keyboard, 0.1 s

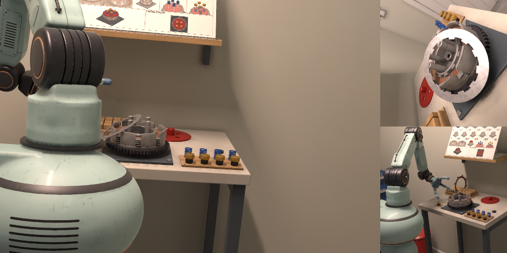R -234 318 1390, 94 33 8, -34 94 1, 142, tips 0 -91 142, 76 44 143, -76 44 143. Base. Camera 431, 2 24 97, 100 -9 0

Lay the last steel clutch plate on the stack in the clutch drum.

> d3 j3
